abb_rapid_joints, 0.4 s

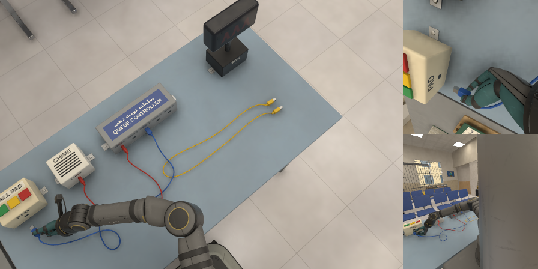R joints 33 87 74 88 111 -28 -23, 581 266 45, 41 91 -10, -5 -9 -99, 3, tips 14 27 105, 14 49 105, 5 38 55. Torso joints 531. Base. Camera 184 -82 1183, 27 -22 -94, -63 -78 0
MoveAbsJ [32.9,87.4,73.6,88.2,111.3,-28.3,-23.2], vmax, fine, tool0;
g_MoveTo 3.5;
Set_thumb [13.6,27.1,104.6];
Set_index [13.6,48.7,105.3];
Set_middle [5.3,37.6,55.1];
Set_torso [531.3];
Set_base [0.0,0.0,0.0];

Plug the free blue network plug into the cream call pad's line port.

MoveAbsJ [28.8,92.4,76.1,77.9,113.8,-32.1,-30.7], vmax, fine, tool0;
g_MoveTo 0.0;
Set_thumb [14.7,38.0,101.5];
Set_index [14.8,38.3,102.4];
Set_middle [5.3,37.3,54.3];
Set_base [0.0,0.2,0.0];
